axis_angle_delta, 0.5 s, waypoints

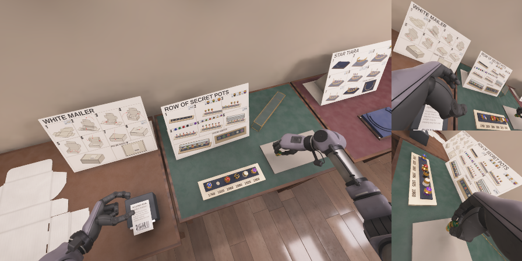R 423 -505 84, 5 1 -100, 66 75 4, 13, tips 15 33 125, 22 61 126, 5 60 125, -12 43 55, -28 40 51. L 369 172 236, 8 -90 -43, -96 -19 22, 48, tips 15 -15 124, 23 -78 126, 5 -78 126, -11 -40 66, -27 -38 59. Base. Head -17 60. Camera 223 -20 877, 47 -15 -87, -30 -96 0

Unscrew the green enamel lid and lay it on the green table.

right position: 0.4 2.4 1.2; rotation: 0.09 0.14 -0.99 4.6; gripper: 0.0; thumb: 0.2 1.0 -0.4; index: 0.0 -0.6 -0.3; middle: 0.0 -0.3 -0.2; ring: 0.0 0.0 0.0; little: 0.0 -0.1 0.0
left position: 0.0 0.0 0.0; gripper: 4.8; thumb: 0.0 0.0 0.0; index: 0.0 0.0 0.0; middle: 0.0 0.0 0.0; ring: 0.0 0.0 0.0; little: 0.0 -0.1 -0.1
base: 0.0 0.0 0.0
